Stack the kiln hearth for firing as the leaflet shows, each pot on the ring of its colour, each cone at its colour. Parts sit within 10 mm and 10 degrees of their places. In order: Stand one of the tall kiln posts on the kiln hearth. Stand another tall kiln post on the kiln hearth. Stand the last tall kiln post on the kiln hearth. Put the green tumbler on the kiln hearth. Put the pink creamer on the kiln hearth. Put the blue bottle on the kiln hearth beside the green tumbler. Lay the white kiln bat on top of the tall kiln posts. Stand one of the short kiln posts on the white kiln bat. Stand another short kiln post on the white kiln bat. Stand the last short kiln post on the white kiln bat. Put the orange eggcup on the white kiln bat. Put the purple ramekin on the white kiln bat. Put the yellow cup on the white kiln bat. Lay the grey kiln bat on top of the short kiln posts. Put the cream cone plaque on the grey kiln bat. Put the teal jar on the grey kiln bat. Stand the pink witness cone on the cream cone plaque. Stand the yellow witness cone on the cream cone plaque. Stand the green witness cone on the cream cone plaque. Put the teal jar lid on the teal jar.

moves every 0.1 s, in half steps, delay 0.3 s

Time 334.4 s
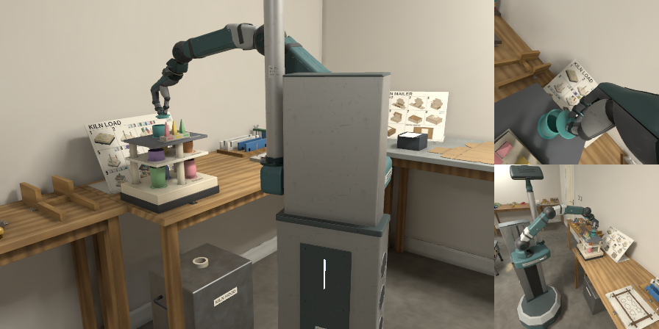C515 R417557642500600500418500557006t515534624i521556626m504553624e517498578

hold
hold
hold
hold
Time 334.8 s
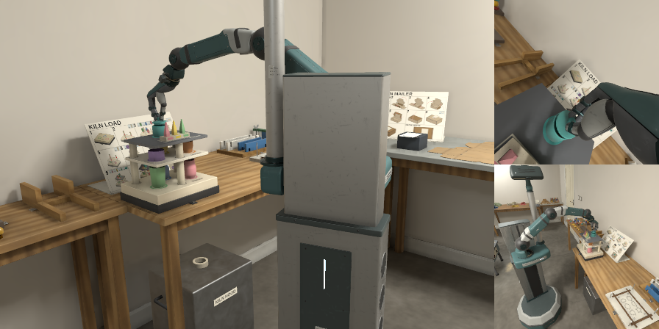C515 R416562641500600500417500556006t515534624i521556626m504553624e515501579

hold
R500502500
R500506500
R500508500
R500506500
R500506500
R502506499
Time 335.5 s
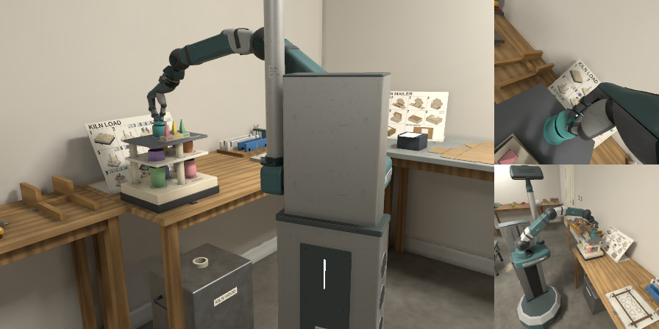C515 R416563641500600500417500556006t515534624i521556626m504553624e515501579

R502504499
hold
Rt501506498m500500501
Rt501505499i500494498
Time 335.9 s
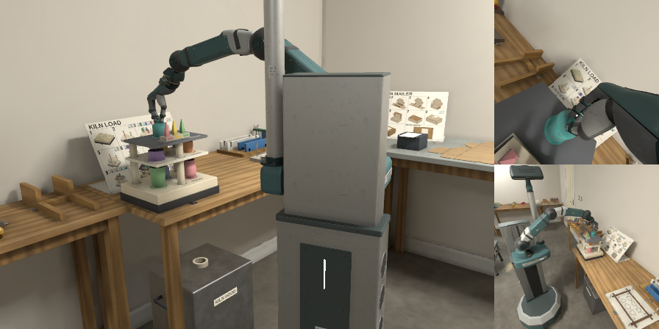C515 R416564641500600500417500556006t515534624i521556626m504553624e514501579

hold
R500500500
R500502500
hold
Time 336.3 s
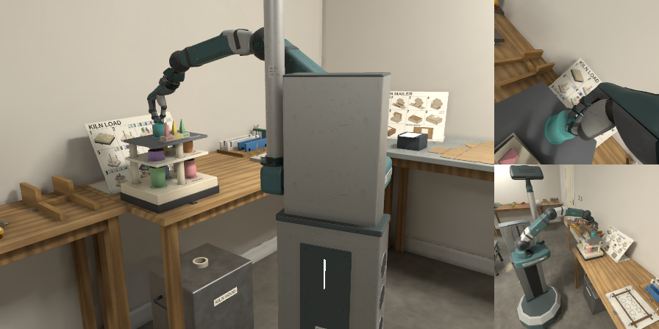C515 R416564641500600500417500556007t514533624i521556626m504553625e514501579

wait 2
Rt501503499i500497499
Rt500499500i500499500
Rt500498500i500502500m500502500
Rt500496500i500504500m500505500
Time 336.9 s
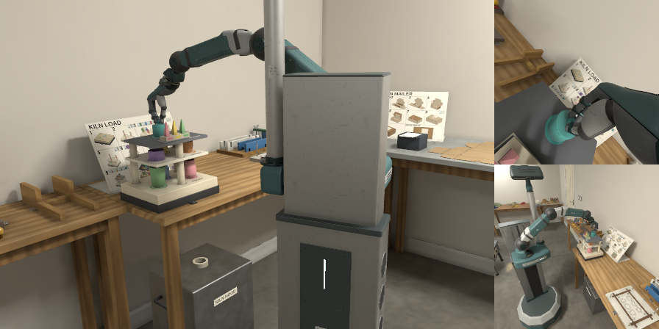C515 R416565642500600500417500556007t514533624i521556626m504553625e514501579

Rt500490500i500515500m500514500
Rt501493500i500511499
Rt501498500i500506499
hold
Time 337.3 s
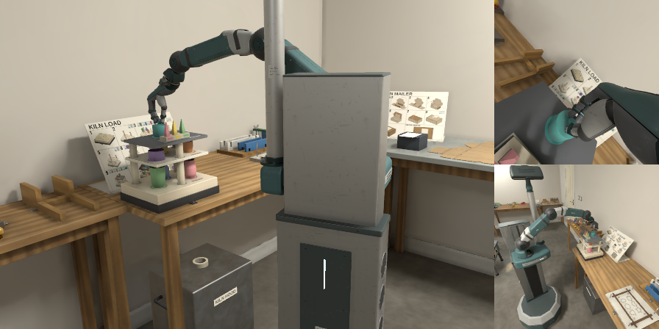C515 R416565642500600500417500556013t514530624i522559626m504557625e514501579

hold
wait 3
R513468491t500488500i500511500m500512500
R530438480t500478500i500521500m500518500
R555432463m500518500
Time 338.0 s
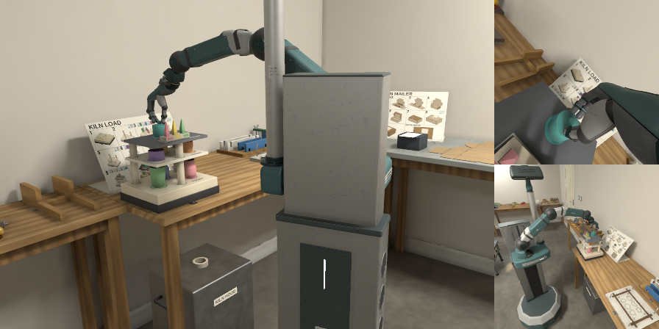C515 R416565642500600500417500556027t515526624i522568625m504568625e514501579

R576444451m500512500
R585448446
R587450445
R585450446
